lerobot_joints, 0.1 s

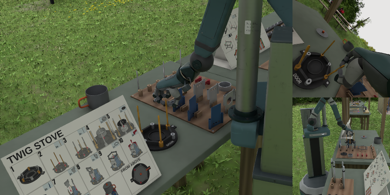R joints -81 28 133 -24 0, 123 475 99, 2 11 -99, 16 98 12, 3, tips 18 33 105, 19 57 108, 6 45 63. Torso joints 655. Base. Camera -865 65 737, 78 38 -49, 39 -92 -10
{"j1.pos": -80.7, "j2.pos": 27.5, "j3.pos": 133.3, "j4.pos": -24.5, "j5.pos": -0.3, "grip.pos": 4, "thumb_x.pos": 17.8, "thumb_y.pos": 32.5, "thumb_z.pos": 104.9, "index_x.pos": 18.9, "index_y.pos": 57.0, "index_z.pos": 108.1, "middle_x.pos": 6.1, "middle_y.pos": 44.9, "middle_z.pos": 63.1, "t1.pos": 654.7, "forward.pos": 0.0, "left.pos": 0.0, "turn_left.pos": 0.0}

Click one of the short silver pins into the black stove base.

{"j1.pos": -80.7, "j2.pos": 27.6, "j3.pos": 133.3, "j4.pos": -24.6, "j5.pos": -0.3, "grip.pos": 6, "thumb_x.pos": 17.8, "thumb_y.pos": 33.5, "thumb_z.pos": 105.9, "index_x.pos": 17.9, "index_y.pos": 62.0, "index_z.pos": 108.1, "middle_x.pos": 6.1, "middle_y.pos": 43.9, "middle_z.pos": 69.1, "t1.pos": 654.8, "forward.pos": 0.0, "left.pos": 0.0, "turn_left.pos": 0.0}
